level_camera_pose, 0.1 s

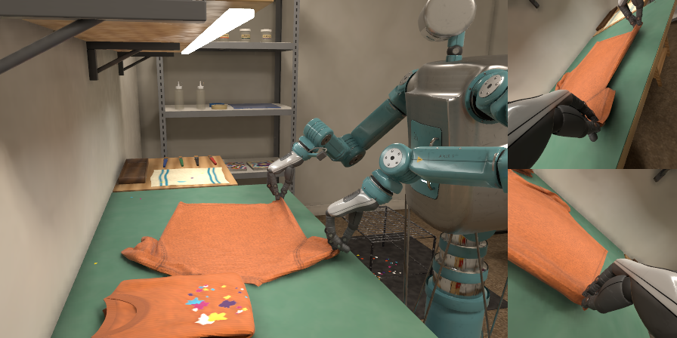R 77 376 1192, -5 100 0, -100 -5 -1, 0, tips 15 40 125, 22 51 126, 4 45 123. L 196 378 831, 0 100 0, 96 0 -27, 0, tips 16 -51 123, 20 -65 125, 5 -39 121. Base. Camera 414, 0 24 97, 100 0 0
R519594548495600500400495499000t500500500i500500500m500500500 L549594458500600500596500473000t500500500i500500500m500500500 B500500500

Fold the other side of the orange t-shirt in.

R519594548494600500400494499000t504533483i497477489m501495496 L547592458499600500597501475000t502475487i500519493m499501499
